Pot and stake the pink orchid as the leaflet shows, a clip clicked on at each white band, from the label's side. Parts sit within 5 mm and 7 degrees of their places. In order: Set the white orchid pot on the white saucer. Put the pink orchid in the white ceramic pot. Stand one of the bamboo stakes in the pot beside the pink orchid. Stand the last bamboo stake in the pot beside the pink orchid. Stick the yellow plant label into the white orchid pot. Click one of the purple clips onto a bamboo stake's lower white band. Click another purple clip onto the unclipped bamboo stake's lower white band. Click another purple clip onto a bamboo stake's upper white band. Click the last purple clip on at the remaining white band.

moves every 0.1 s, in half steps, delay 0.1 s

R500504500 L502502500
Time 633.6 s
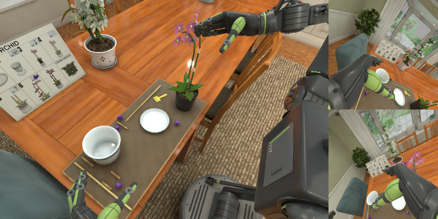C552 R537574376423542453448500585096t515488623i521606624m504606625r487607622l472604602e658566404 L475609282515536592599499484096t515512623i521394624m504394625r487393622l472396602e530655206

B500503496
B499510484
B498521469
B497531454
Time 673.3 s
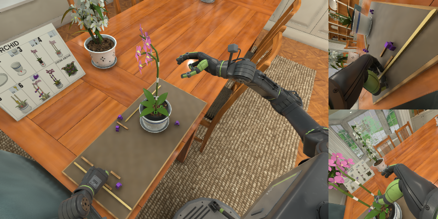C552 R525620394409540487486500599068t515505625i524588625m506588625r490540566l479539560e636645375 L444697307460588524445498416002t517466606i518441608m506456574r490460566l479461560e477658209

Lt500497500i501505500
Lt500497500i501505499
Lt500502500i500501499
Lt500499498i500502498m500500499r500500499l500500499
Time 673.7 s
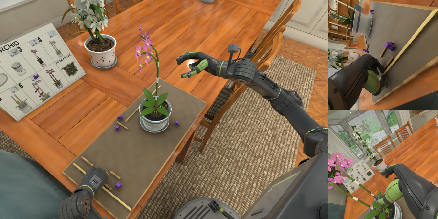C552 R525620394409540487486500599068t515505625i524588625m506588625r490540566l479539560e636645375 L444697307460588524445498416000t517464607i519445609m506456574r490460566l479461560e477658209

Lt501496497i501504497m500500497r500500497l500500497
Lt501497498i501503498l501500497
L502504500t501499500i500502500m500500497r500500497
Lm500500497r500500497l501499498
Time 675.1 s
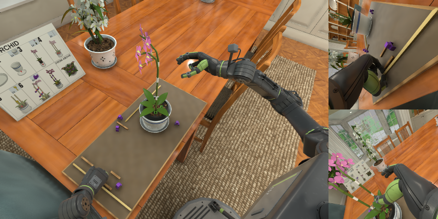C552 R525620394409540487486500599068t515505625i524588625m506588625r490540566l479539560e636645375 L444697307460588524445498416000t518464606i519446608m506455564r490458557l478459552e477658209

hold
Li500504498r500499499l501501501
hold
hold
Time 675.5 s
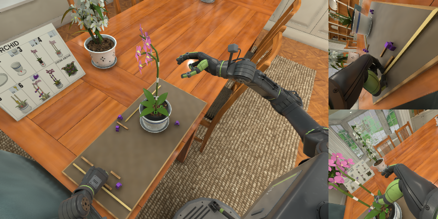C552 R525620394409540487486500599068t515505625i524588625m506588625r490540566l479539560e636645375 L444697307460588524445498416000t517464606i519446608m506455563r490457556l478458552e477658209

Ll501501501
hold
hold
Li501503499l501501501
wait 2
L502486498
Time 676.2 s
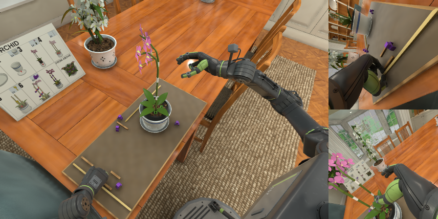C552 R525620394409540487486500599068t515505625i524588625m506588625r490540566l479539560e636645375 L444697307460588524445498416000t517464606i519446608m506455563r490457556l479460553e477658209

L504466499l500501501
L510440510507492493500
L522428519511482482500
L533428529516472473500l500501501
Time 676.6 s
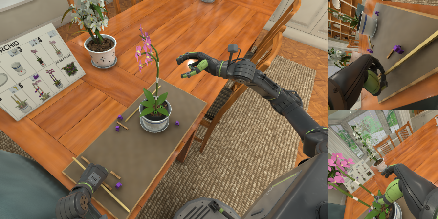C552 R525620394409540487486500599068t515505625i524588625m506588625r490540566l479539560e636645375 L446686309464590525451505413000t518463606i519446609m506455563r490457556l479461554e476655208

L541438535518466466500
L543446537520464464500
L541446537520464464500
L543446537520462462500
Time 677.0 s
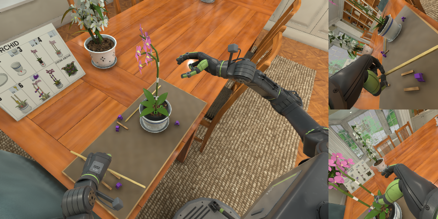C552 R525620394409540487486500599068t515505625i524588625m506588625r490540566l479539560e636645375 L454675316478593530474524406000t518463606i519446609m506455563r490457556l478462554e476656210

L545446537522462462500
L543448535522462464500
L543448537522462464500
L545450537520464464500
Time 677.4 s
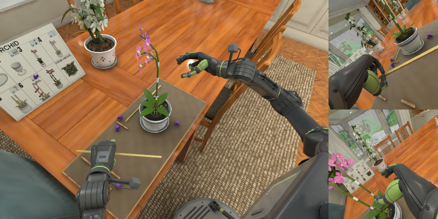C552 R525620394409540487486500599068t515505625i524588625m506588625r490540566l479539560e636645375 L464663325494591540510541409000t518463606i519446609m506455563r490457556l478462554e478661214

L545448537520464462500
L545448537520462462500e519538576
L545448537520462462500
L545450535522462464500
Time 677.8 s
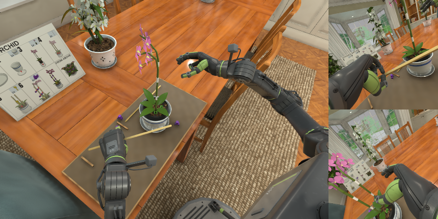C552 R525620394409540487486500599068t515505625i524588625m506588625r490540566l479539560e636645375 L474651333505584553545546423000t518463606i519446609m506455563r490457556l478462554e482669225

L545450535522462464500
L545450535520462464500
L545450537520462462500
L545450537520462462500
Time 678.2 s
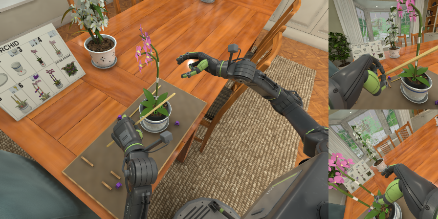C552 R525620394409540487486500599068t515505625i524588625m506588625r490540566l479539560e636645375 L483639342510573568576539447000t518463606i519446609m506455563r490457556l478462554e489676244

L545450537520464464500e530480611
L547450536520464464500e512460601
L545450535520462464500e505444597
L545450535520462464500e506436594
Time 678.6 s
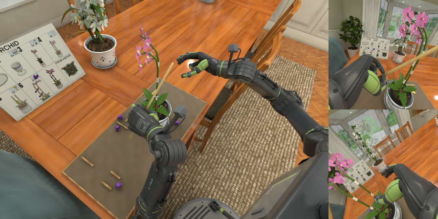C552 R525620394409540487486500599068t515505625i524588625m506588625r490540566l479539560e636645375 L493628350508559580595521475000t518463606i519446609m506455563r490457556l478462554e497674265

L543454539520464466500e521438594
L532476553514474475500e532454578
L515500564508488486500e531472551
L502512557503496493500e520482531
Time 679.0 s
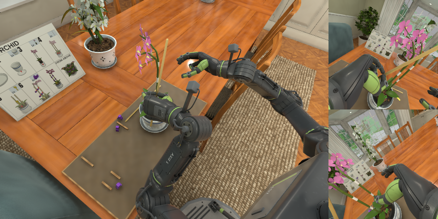C552 R525620394409540487486500599068t515505625i524588625m506588625r490540566l479539560e636645375 L501620361500548588600502499000t518463606i519446609m506455563r490457556l478462554e501664282

L499514539e510486521
L499508518
hold
hold
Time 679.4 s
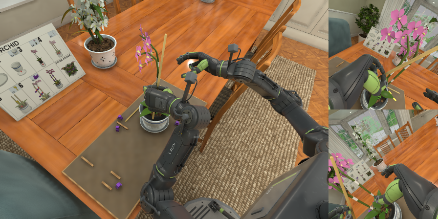C552 R525620394409540487486500599068t515505625i524588625m506588625r490540566l479539560e636645375 L501622369500548588600501500000t518463606i519446609m506455563r490457556l478462554e504663286

hold
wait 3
L497502496
L495502495
hold
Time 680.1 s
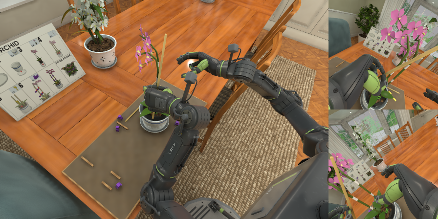C552 R525620394409540487486500599068t515505625i524588625m506588625r490540566l479539560e636645375 L501622369500548588600501500000t518463606i519446609m506455563r490457556l478462554e504663286

hold
hold
L504504497514498500500
L506506497528496497500e495516481
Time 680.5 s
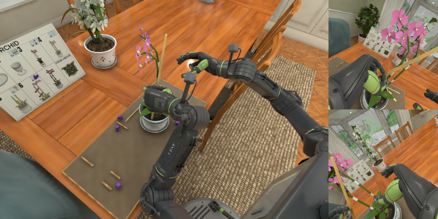C552 R525620394409540487486500599068t515505625i524588625m506588625r490540566l479539560e636645375 L501622369500547588600501500000t518463606i519446609m506455563r490457556l478462554e504663285

L505510495538496495500e476516466
L501508496542498497500e464510460
L497512496542498497500e462506458
L495510497540496497500e478508467
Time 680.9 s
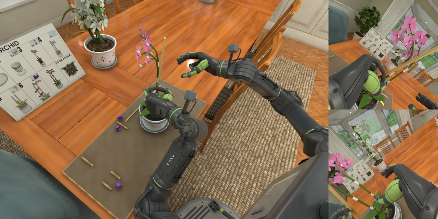C552 R525620394409540487486500599068t515505625i524588625m506588625r490540566l479539560e636645375 L501622369498520598600498502000t518463606i519446609m506455563r490457556l478462554e500668277

L496510499534496496500e496514478
L498508498526498497500
hold
L499502496504500499500
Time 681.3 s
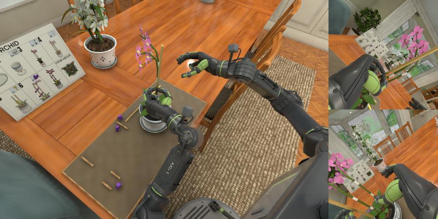C552 R525620394409540487486500599068t515505625i524588625m506588625r490540566l479539560e636645375 L501623369497499600600496503000t518463606i519446609m506455563r490457556l478462554e499672270

hold
hold
hold
L499506506502498498500
L500512514501494496500
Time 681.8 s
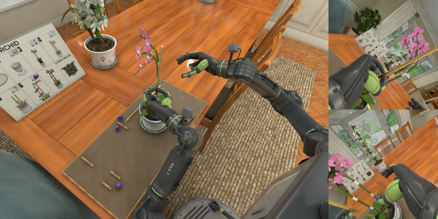C552 R525620394409540487486500599068t515505625i524588625m506588625r490540566l479539560e636645375 L501623369497498600600495503000t518463606i519446609m506455563r490457556l478462554e499672270

L501518516501494494500
L500520512501494494500
L499524506
L498526502
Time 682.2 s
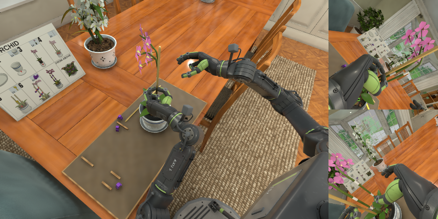C552 R525620394409540487486500599068t515505625i524588625m506588625r490540566l479539560e636645375 L501626373492498600599491507000t518463606i519446609m506455563r490457556l478462554e503674272

L498524498
L500520498
L500512498
hold
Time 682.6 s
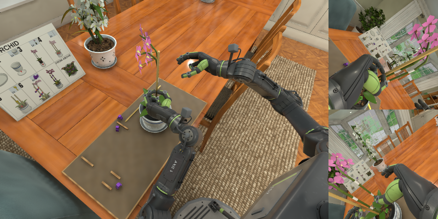C552 R525620394409540487486500599068t515505625i524588625m506588625r490540566l479539560e636645375 L501630373492498600599491507000t518463606i519446609m506455563r490457556l478462554e504675271

hold
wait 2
L500504498
L502508498500498498500e495492509
L501512496
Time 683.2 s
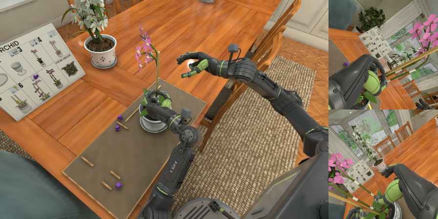C552 R525620394409540487486500599068t515505625i524588625m506588625r490540566l479539560e636645375 L501631373492498600599491507000t518463606i519446609m506455563r490457556l478462554e504676270

L499512496498498500500
L500514498
L500514498
L500514498
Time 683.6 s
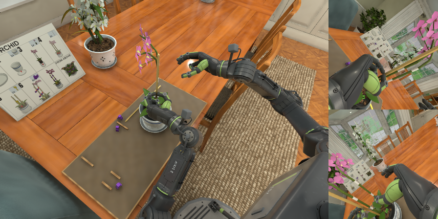C552 R525620394409540487486500599068t515505625i524588625m506588625r490540566l479539560e636645375 L501633373491499600599491509000t518463606i519446609m506455563r490457556l478462554e504676270

L499512496
L499510496
L500512498
L500514498
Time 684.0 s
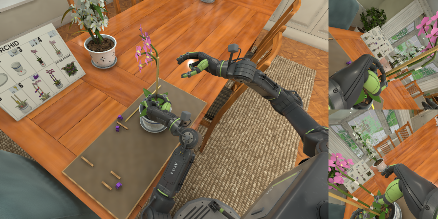C552 R525620394409540487486500599068t515505625i524588625m506588625r490540566l479539560e636645375 L501636373491499600599491509000t518463606i519446609m506455563r490457556l478462554e504677269

L500512498
L500512498498500500500
L500512498494500499500
L500510498490500500500
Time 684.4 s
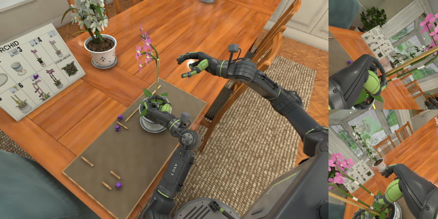C552 R525620394409540487486500599068t515505625i524588625m506588625r490540566l479539560e636645375 L501638373491499600599491509000t518463606i519446609m506455563r490457556l478462554e505678268

L500508500488500500500
L500510500486500500500
L500510500486500500500
L500510498486500500500
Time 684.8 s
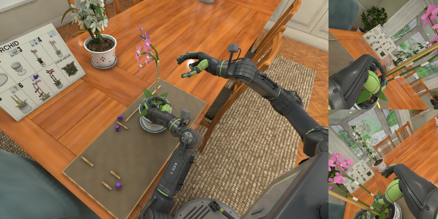C552 R525620394409540487486500599068t515505625i524588625m506588625r490540566l479539560e636645375 L501640374491508599599492510000t518463606i519446609m506455563r490457556l478462554e505677269

L500510498486500498500e491484518
L500510500487500498500
L500510500488500500500
L500510500486500500500
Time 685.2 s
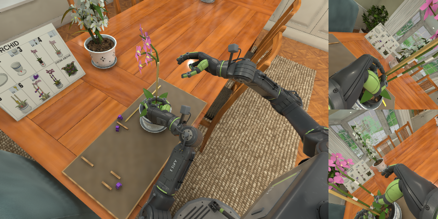C552 R525620394409540487486500599068t515505625i524588625m506588625r490540566l479539560e636645375 L501643374491518598599492510000t518463606i519446609m506455563r490457556l478462554e504675271

L500510498486500500500
L500510498488500500500
L500512498488500500500
L500510498488500500500
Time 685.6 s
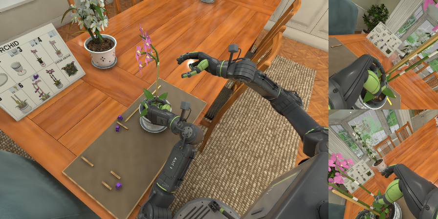C552 R525620394409540487486500599068t515505625i524588625m506588625r490540566l479539560e636645375 L501645374491528596599494511000t518463606i519446609m506455563r490457556l478462554e504674273

L500510498490500500500
L500510498490500500500
L500510498490500500500
L500508498492500499500
